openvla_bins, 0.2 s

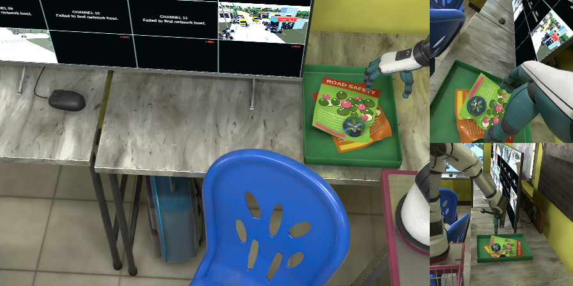R 444 -138 1712, 0 59 81, -95 -25 19, 79, tips 15 0 124, 21 94 126, 4 94 126, -12 94 121. Camera 1490, 0 -59 -81

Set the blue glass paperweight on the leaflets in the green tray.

130 126 126 128 128 128 209 128 128 128 128 128 128 128 128 128 128 128 128
